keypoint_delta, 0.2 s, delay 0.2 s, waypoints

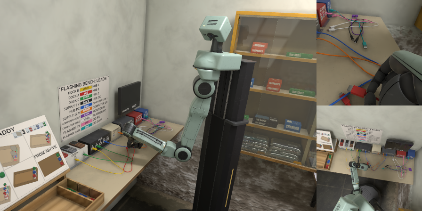R -123 784 1435, -33 90 30, 75 5 66, 0, tips 22 50 128, 24 68 130, 8 53 82, -13 50 72. Base. Camera 817, 2 31 95, 100 -7 0

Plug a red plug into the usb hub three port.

R375494488478494469466494478t501504498i501496498m500500496r500501497 B500500501
